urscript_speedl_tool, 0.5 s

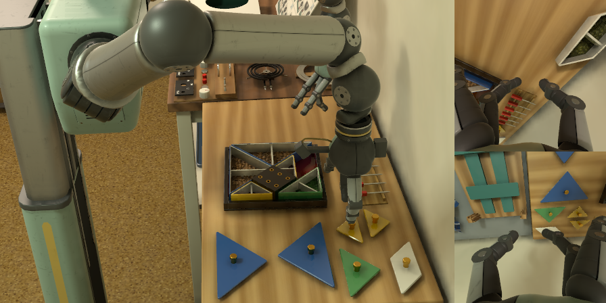R 180 782 1006, 0 100 0, -3 0 100, 40, tips 0 -30 145, 23 100 131, 0 28 146, -23 100 131. L 237 943 1648, 0 100 -7, 89 3 45, 30, tips 0 24 145, 23 -102 129, 0 -23 147, -23 -103 129. Camera 1036, -2 55 84, 100 4 0

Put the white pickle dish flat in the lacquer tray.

speedl(in_tool([0.000, 0.000, 0.000, 0.00, 0.00, 0.00]), a=5) # right
rq_move(174) # right
set_thumb([0.000, 0.000, 0.000]) # right
set_index([0.000, 0.000, 0.000]) # right
set_middle([0.000, 0.000, 0.000]) # right
set_ring([0.000, 0.000, 0.000]) # right
speedl(in_tool([0.081, 0.142, -0.010, 0.09, -0.08, -1.34]), a=5) # left
rq_move(195) # left
set_thumb([0.000, 0.000, 0.000]) # left
set_index([0.000, 0.000, 0.000]) # left
set_middle([0.000, 0.000, 0.000]) # left
set_ring([0.000, 0.000, 0.000]) # left
